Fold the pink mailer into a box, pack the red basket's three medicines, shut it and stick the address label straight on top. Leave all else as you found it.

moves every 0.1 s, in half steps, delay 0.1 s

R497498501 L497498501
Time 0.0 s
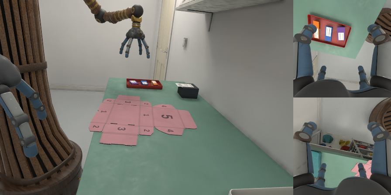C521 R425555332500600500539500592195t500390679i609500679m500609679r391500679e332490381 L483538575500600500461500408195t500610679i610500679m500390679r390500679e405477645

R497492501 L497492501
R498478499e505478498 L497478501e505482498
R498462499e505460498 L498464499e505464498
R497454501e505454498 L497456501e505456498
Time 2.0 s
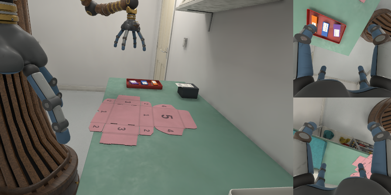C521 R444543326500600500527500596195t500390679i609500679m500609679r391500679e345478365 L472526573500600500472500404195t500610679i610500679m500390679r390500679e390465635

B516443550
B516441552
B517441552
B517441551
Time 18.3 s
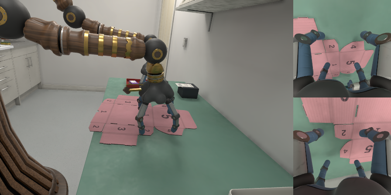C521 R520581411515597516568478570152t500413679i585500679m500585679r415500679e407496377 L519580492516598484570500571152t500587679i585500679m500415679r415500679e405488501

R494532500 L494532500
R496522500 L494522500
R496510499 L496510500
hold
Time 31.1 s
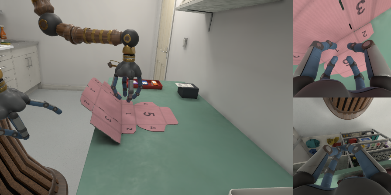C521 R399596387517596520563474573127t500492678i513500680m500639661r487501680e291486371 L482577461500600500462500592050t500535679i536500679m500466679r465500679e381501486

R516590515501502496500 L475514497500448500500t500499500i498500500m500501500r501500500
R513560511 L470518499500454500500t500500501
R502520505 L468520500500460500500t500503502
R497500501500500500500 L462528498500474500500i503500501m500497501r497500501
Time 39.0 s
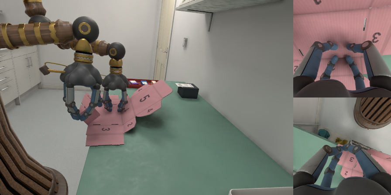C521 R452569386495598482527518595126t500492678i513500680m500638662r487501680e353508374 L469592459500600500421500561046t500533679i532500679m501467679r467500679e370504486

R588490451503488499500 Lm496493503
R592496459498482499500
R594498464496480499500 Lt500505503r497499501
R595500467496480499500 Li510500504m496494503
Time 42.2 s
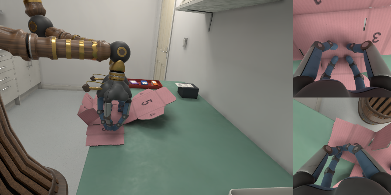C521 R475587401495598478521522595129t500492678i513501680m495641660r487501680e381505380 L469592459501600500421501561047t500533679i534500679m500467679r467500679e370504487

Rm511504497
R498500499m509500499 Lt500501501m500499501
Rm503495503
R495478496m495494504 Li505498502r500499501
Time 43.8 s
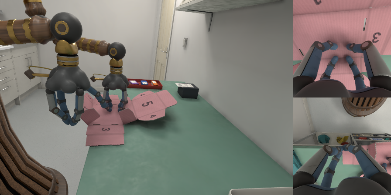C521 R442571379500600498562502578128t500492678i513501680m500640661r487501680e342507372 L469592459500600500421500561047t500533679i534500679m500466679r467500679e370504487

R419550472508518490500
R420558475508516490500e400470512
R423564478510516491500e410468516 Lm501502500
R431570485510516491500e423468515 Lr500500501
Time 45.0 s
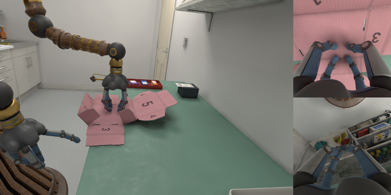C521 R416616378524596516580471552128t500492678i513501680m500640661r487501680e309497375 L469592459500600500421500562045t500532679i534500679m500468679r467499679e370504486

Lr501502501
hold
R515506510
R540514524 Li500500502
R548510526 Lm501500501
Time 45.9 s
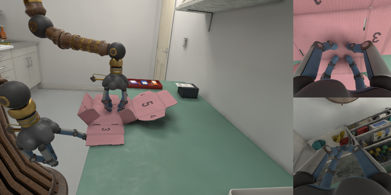C521 R425615383524596515580472553128t500492678i513501680m500639661r487501680e317500376 L469592459500600500421500562045t500533679i533500679m500469679r467500679e370504486

R500416515493500512500m499502498 Li500499501
R500418528492500514500m498504497
R497426540490500513500m497506496e504502510 Lm500499500
R494444547491500512500m497508495
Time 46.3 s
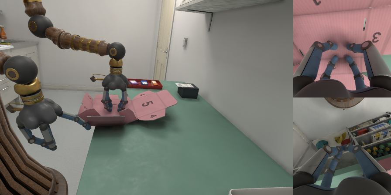C521 R424599386515598510582482554124t500492678i513501680m500635664r487501680e314499376 L469592459500600500421500562046t500533679i533500679m501467679r467500679e370504486

R493464549494500510500m500507495 Lm499500500
R494478526497500507500m503504497 Li500500501
R496488490m506500499
R485490457502496501500m509497501
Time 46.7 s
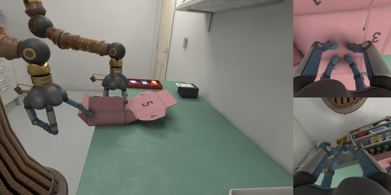C521 R422590393508600504584491554129t500492678i513501680m497641660r487501680e316500378 L469592459500600500421500562046t500533679i533500679m500467679r467500679e370504486

R464486434500494500500m509496501 Li499500501
R461478441500492500500m506495502
R472472467498490499500m499499501
R490464503496488499500m494503499
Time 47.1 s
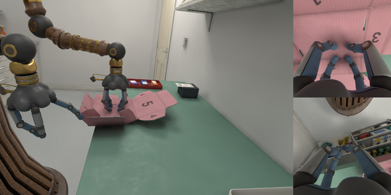C521 R417586382507600505582491557125t500492678i513501680m507636662r487501680e309497377 L469592459500600500421500562046t500533679i533500679m500467679r467500679e370504486

R506458535495486496500m494504498
R519454561495488496500m496503498
R530454581496490499500
R537456590498490499500
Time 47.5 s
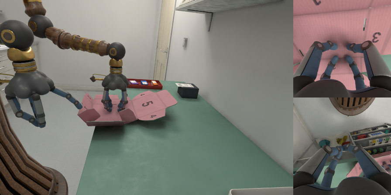C521 R417577388510599503575490565128t500492678i513501680m501639661r487501680e307496375 L469592459500600500421500562046t500533679i533500679m500467679r467500679e370504486

R541462592498492499500
R532474566498494499500
R514490529
hold
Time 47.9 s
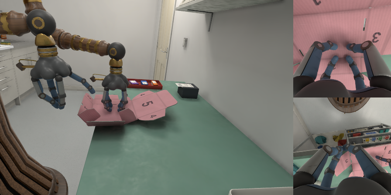C521 R425569406511599501571492570128t500492678i513501680m500639661r487501680e318501375 L469592459500600500421500562046t500533679i533500679m500467679r467500679e370504486

hold
hold
Li498501502
hold
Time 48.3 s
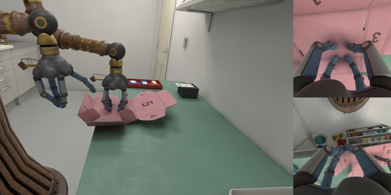C521 R425568406510599502571491570128t500492678i513501680m500639661r487501680e319501375 L469592459500600500421500562046t500533679i533500679m500467679r467500679e370504486

hold
hold
Rt500489500i508499501m500496503r492499501 Lt500501501r502501500
Rm500486510 Li499500501
Rt500489500i508500501m500482511r492499501
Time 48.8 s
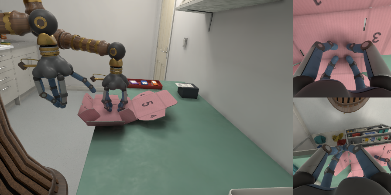C521 R425568406510599502571491570131t500487678i515500680m500638662r485500680e318501375 L469592459500600499421501562046t500533679i532500679m500467679r467500679e370504486

Rt500488499i508500500m500482510r492500500
Rt500485500i508500500m500481509r492500500
Rt500484502i508500500m500481508r492500500 Li500501501
Rt500489502i508500500m499480507r492500500
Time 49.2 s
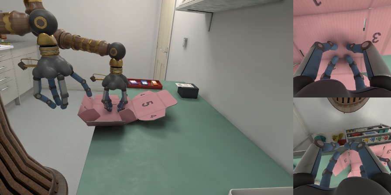C521 R425568406510599502571491570125t500471677i525500681m501616675r475500680e318501375 L469592459500600499421500562045t500532679i532499679m500467679r468501679e370504486

Ri508500499m499480506r492500499 Lr500500501
Ri508500499m500480505r492500499 Li500502501
Ri507500499m500480504r493500499 Lt500503502
Rm500480502 Lm500500501r499500501
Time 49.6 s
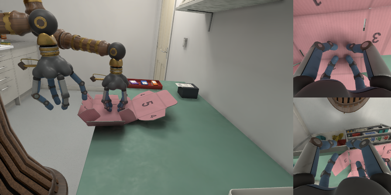C521 R425568406510599502571491570109t500463679i534500680m500592682r466500679e318501375 L469592459500600500421500562045t500532679i532499679m500467679r468500679e370504486

Ri502500499m500480501
R504500506m500480500 L491524505
R528494526499492504500m500480499 L491494505i501502501r498500501
R554486549497484507500m500480498 L491458507
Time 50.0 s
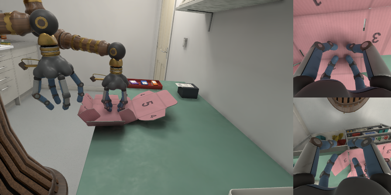C521 R425569407510599502571491570088t500463679i537500679m500571684r463500679e319501375 L469592459500600500421500562045t500532679i532499679m500467679r468500679e370504486

R565484558497482507500m500480497 L497432507t500501500r499500500
R563488557499482508500m500482496 L496432509t500499498i500499499m500500499
R558492553499482508500m500485497 L495444513491492501500t500498498
R558498549499484508500 L493456519482484502500
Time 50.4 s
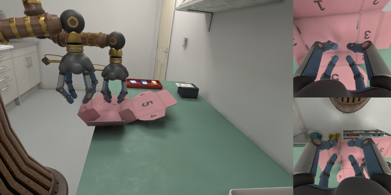C521 R440566420504600500560497580062t500463679i537500679m500544680r463500679e341507376 L468579461500600499421501561047t500534679i533501679m500468679r467500679e367505487

R563506549500490504500 L492464527478478502500t500499500
R567512548501496503500 L493468534475476503500
R562524544 L492470542475476503500
R552536536 L489474549475476503500
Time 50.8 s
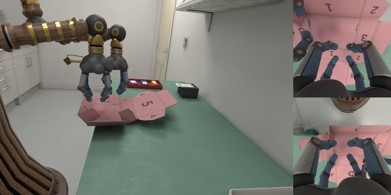C521 R455568431499600499555501584055t500463679i537500679m500538679r463500679e363508378 L466571467501598481411509545046t500533679i533500679m500467679r467500679e363506490

R531550521 L487478555475476503500
R510562506 L485480561475476503500
R497576501 L482482566475476503500
R494582498 L483486571476476501500
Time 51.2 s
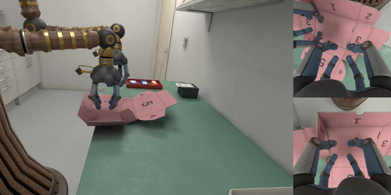C521 R461580435499600499555501583055t500463679i537500679m500538679r463500679e373507380 L464566479504593463404514525046t500533679i533500679m500467679r467500679e358507493

R496570499 L483494575476476501500
R496552499 L482498572476478501500
R496534499501500498500 L489498545487488501500
R494532498 L495500513
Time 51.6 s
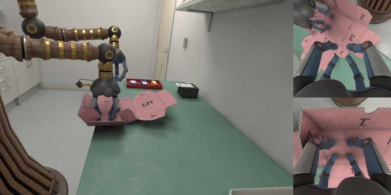C521 R461592435500600500555500583054t500463679i537500678m501537678r463499678e374507380 L460565495511585448401516506046t500533679i533500679m500467679r467500679e354507496

Ri501501501m499501501r498502501 L501500498499500502500
R495532496t500500501i501502502m498502502r498503502 L503502497
Rt500501502i502502503m498503503r497504502
Ri501503503m497503503r496504503
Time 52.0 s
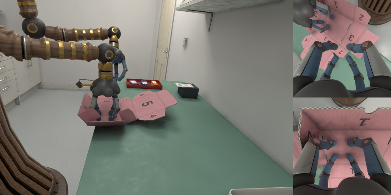C521 R461592435500600500555500583054t500463678i537499678m501537678r463499678e375506380 L460565495511584447401516505046t500533679i533500679m500467679r467500679e355507497

Rt500501502m497503503r496505503
hold
L503500497
Rt500499498i502500499m499501499r499500499
Rm499502499r498500499 L503500497
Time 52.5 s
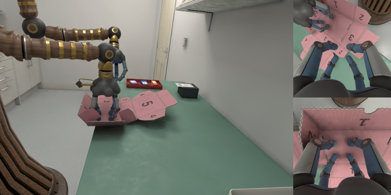C521 R461592435500600500555501584054t500463680i536500679m500537679r464500679e375506380 L460565495510584448401516505046t500533679i533500679m500467679r467500679e356507497

Rt500498497i503500498r497500499
Ri503501500m498503501r497501501
Rt500501500i503503502m498504503r496503502
Rt500503503i500504503m497502503r499504503 Lt500517500i492500501m500490500r496500500
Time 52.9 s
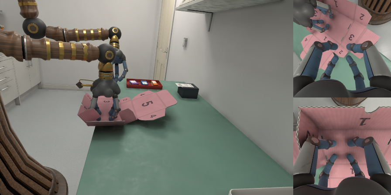C521 R461593435500600500555500583055t500461676i538498676m501536676r463498676e375506380 L461565495510584448401515505046t500533679i533500679m500467679r467500679e356507497

Lt500529505m500483504
Rt500501503i500501503m499501503r499501503 Lt500531505i492500501m500483504
Rt500500503i500501503m498501503r499501503 Lt500531502i492500500m500482504
Ri499501503m498500503r498501503 Lt500531499i492500500m500485501
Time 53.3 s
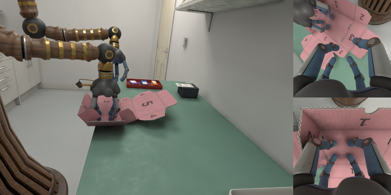C521 R461592435500600499555501584054t500463679i537500678m501537678r464500678e375506380 L461565495510585448401516505091t500562684i525500680m500452682r463500679e356507497

Ri500501503m497501503r497501503 Lt500531496i492500499m500486500
Rt500499501i501502502m497503502r495502502 Lt500531493i492500499m500487499
Rt500500499m496504501r494503501 Lt500531491i491500498m500486499
Lt500530488i490500497m500486498
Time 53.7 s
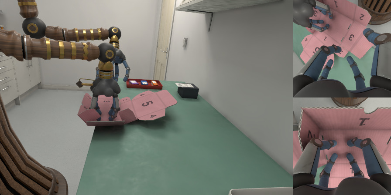C521 R461592435499600500555501584053t500463680i536499680m500536680r464499680e375506380 L461565495510584448401516505147t500601679i516500680m500435682r463500679e356507497

Lt500525488m500486498
Ri502501499m500502500r499501500 Lt500520490i496500499m500486498
Ri503502499m500503500r499502501 Lt500513493m500488498
Ri504502499m500504500r499503501 Lt500510494
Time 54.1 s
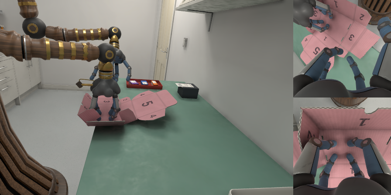C521 R461592435499600500555500584054t500463679i536499679m500536678r463499678e375506380 L461565495510584448401516505195t500633665i508500677m500418680r463500679e356507497

Rm500505501r498503502 L504506500496494505500t500510494
Ri504502502m499505503r497503503 L511518504489486513500t500509494
Rt500498502i503502503m498503503r497503503 L515524506482480519500t500508494
L517524505479478520500t500506495
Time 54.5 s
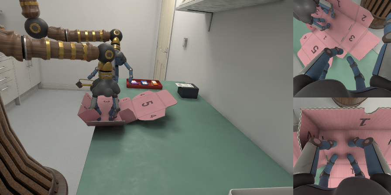C521 R461593435500600499556501583054t500463678i538500677m501537677r464500678e375506380 L462567495509582443400509497195t500645658i508500678m500413679r463500679e358507497

Rt500499501i499499502m498500502r498500501 L518524503479478520500
Rt500498501i499499502m498501502r497500501 L516522502481478520500t500501499
Ri498499502m497502503r496500501 L517518500481478520500t500498501
Rm496503503r496502502 L517516500481476520500
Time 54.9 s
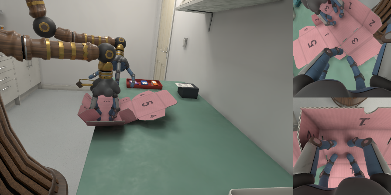C521 R461592435500600500555500583054t500462679i537499678m500536678r463499678e375506380 L466572496507573432402491480195t500650654i508500678m500413679r463500679e367505500

Ri498501502m496505503r495503502 L517514500481476520500t500501500
Rt500501501i499502502m496507503r495505503 L517510496482478519500
L517510496482478519500
L516508498479478520500t500498501
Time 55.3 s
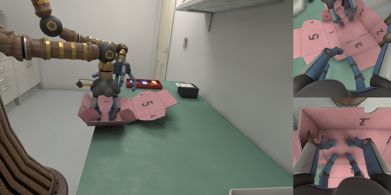C521 R461592435499600500555500584053t500462679i536499679m500535679r463499679e375506380 L470575495509563423410472466195t500650654i508500678m500413679r463500679e374503502

Rt500500499i502501499m500503500r500502500 L516506498479478520500t500499501
Ri503501499m500504500 L518506498481478520500t500500499
Rm500505500r499503501 L517504496481478520500e527490502
Rt500500501i503501500m499506501r498504502 L517502496481478520500t500501499
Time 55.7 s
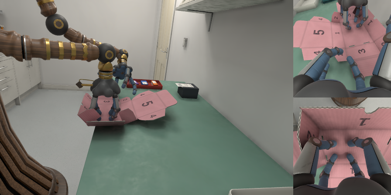C521 R461593435500600500555500583054t500463678i538500678m501536678r463499678e375506380 L474576495514551415423452458195t500649654i508500678m500413679r463500679e381500505

Rt500499502i502501502m498507503r497505503 L517502496482478519500
Rt500499504i501501503m497507504 L515500500482478519500
L515500495482482519500
R494532498 L518500488480488518500
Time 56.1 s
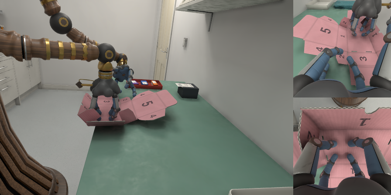C521 R461592435500600499555501583053t500464679i538501678m501537678r464501678e375506380 L477576495522540411439434455195t500650653i508500678m500413679r463500679e386498506

Rt500497500i499498501m498500501r498499500 L517500468481496516500
Rt500495499i500497501m497499501r497498500 L517498440483502510500
Rt500494498i499497501m497500502r496498500 L514498426487504506500
Ri500498502m496502503r495500502 L511498425493502502500
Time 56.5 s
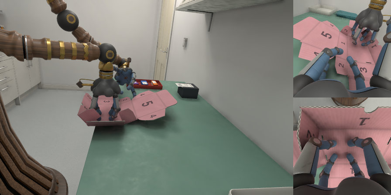C521 R462593436499600500555501584054t500462678i537498678m501535678r463498678e376506380 L481576485520529406448422465195t500650653i508500678m500413679r463500679e394494509

Rt500498501i500501503m496504504r495503504 L499498437498502495500
Rt500502502i499504503m496508504r497507503 L479500460503504486500
L464500477507506477500
Rt500503501i501503500m500505500r500504501 L451498483510508470500
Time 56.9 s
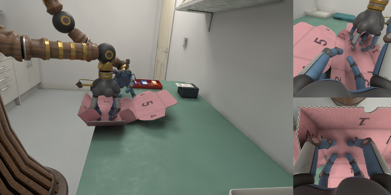C521 R461592436500600501555499584054t500461678i536499679m500535679r463498678e374507380 L479575474519528406442426466195t500650653i508500678m500413679r463500679e391496502

Rt500503501i503503500m501506500r500504501 L447498487513510468500
Rt500503502i504503500m501507500r500504502 L454502490513510468500
Ri504502501m500507501r499504502 L464506494511512468500m501502500
Rt500500503i504500502m500506502r498502503 L469510496511514468500m500504500
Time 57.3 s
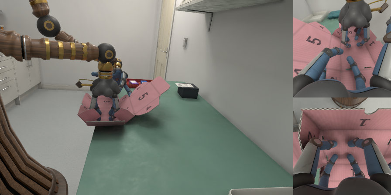C521 R461593435500600499556501583054t500465679i537502678m501538678r463502678e375506380 L469575471519533408423446465195t500650653i508500678m500411679r463500679e374503497

Rt500497502i504498503m499504503r497500503 L473512498512512470500m500506500
L475512499512512470500m500507500
L472514500511514468500m499507501
Rt500497499i500499501m499499502r498498500 L475516499511512468500m498506501
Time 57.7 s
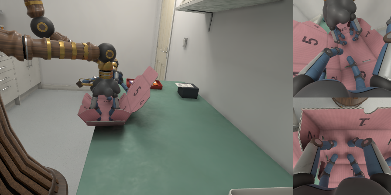C521 R461592435500600498556502583054t500464680i537500679m501537678r464501679e376506380 L463578471519537409409471470195t500650653i508500678m501413678r463500679e366505497

Rt500496498i501499501m498499502r497498500 L477518499511510468500m498505501
Rt500496497i501499501m497500502r496498499 L477516497509508467500m497504501
Ri501501502m497503503r496501500 L475518497509508467500m497503501
Rt500501500i502504503m497507504r496504502 L477520497509508467500m498502501
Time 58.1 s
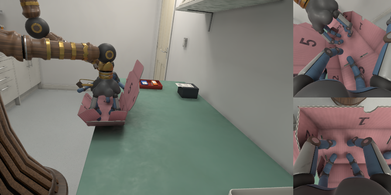C521 R462593436500600501555499584054t500460677i537497678m500534678r463497677e375506380 L458582471522539411403498475195t500650653i508500678m499413679r463500679e359507497

Rt500504502i502507503m498510504r496507503 L484518498505506476500
L491514496500502489500m504504501r492496501
Rt500503503i502503501m501504501r501503502 Lm508506500r489496501
Rt500501504i504501502m502504501r502502503 Lm511507499r490497500
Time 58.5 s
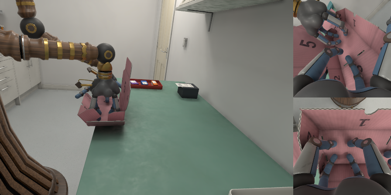C521 R461592435500600501555499584054t500464678i536501678m499537679r462500678e374506380 L455583471525541412403514479195t500650653i508500678m497411679r470499678e353507497

Rt500500504i505500502r503501502 Lm512506499
Rt500497503i506499502r502500502 Lt500481515m508509499r488500501
Rt500494502i506497502m501501501r501498501 L500510500t500465524m502512500r486502504
Rt500492500i507496501r500496500 Lt500469520m496514500r483503505
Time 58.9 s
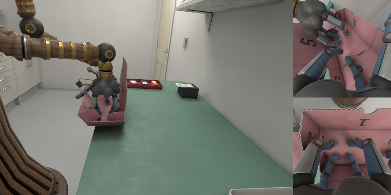C521 R461592435500600498556502583053t500465680i537501679m501538679r464502680e376506380 L455583471525541413403513478195t500641661i508500678m506415678r471499675e353507497

L502510501494502498500t500462518m490515500r481505506
Rt500497499i500500501m498501501r497499499 Lt500460513m487516500r481507505
Ri498502502m496503502r495501500 L498512499t500460509m487514501r482503504
Rt500500501i497504502m495505502r493502500 Lt500472502m487512501r484498503
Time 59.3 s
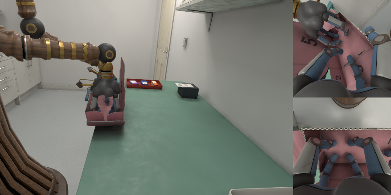C521 R462593435500600500555500583054t500462678i538499678m501535678r464499678e376506380 L456583471525541412403514479156t500596683i508500678m498420679r465504679e353507497

Rt500501501i495505502m494507503r493504502 Lt500488497m492509501r486493502
Rt500501502i495505502m495508504r493505503
Rt500500503i497505502r497504503
Rt500498501i502500500m502501501r503499501
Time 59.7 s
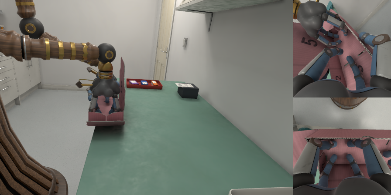C521 R461592435499600501554500584053t500465678i535501679m498537679r461501678e375506380 L455583471525541412403515479145t500582681i508500678m493418679r465501679e353507497

Rt500495501i505498500m503501501r505498502 Lt500504497m512499499r496499500
Rt500493500i507497499m504500500r506497501 Lt500508495m513499498r494498499
Rt500492501i507498500m504502501r507497501 L500510500493502508500t500512494m513499497r492498500
Rt500492502i504499501m501504502r504498502 L500500500489502517500t500511496m511502497r489498500
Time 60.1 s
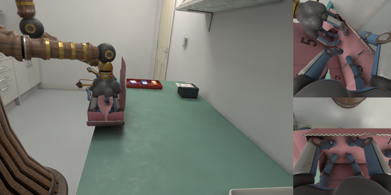C521 R462593435501600500555500583053t500463678i539499678m502535678r465499678e375506380 L455583471525542413403513479153t500588677i508500678m502415678r469500677e352507497

Rt500493503i501501503m498506503r501499502 L499496502487504521500t500506500m506505499r487500502
L497500501490502515500t500496505m500509502r485504503
L496508500
Rt500503501i494504502m494504501r493503500 L494516500
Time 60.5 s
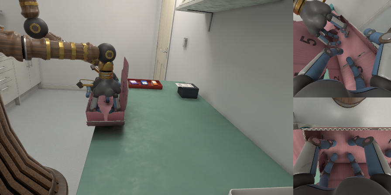C521 R462592435501600500555500584055t500461678i540498678m503535678r466498679e375506380 L456582471519540410402502480159t500595677i508500678m508416677r463497678e357507497

R486518497t500505501i492506501m492505501r490505500 L494518500497500503500
R489478496504500501500t500506501i492507501m491506501r490505499 L494518500t500487499m487500501r500503501
R495436496506500500500t500504501i494505501r491503500 Lt500483498m487500502r498505502
R498412499508502501500t500499500i500499500m502499500r501499500 Lt500482498m487500502r494505503
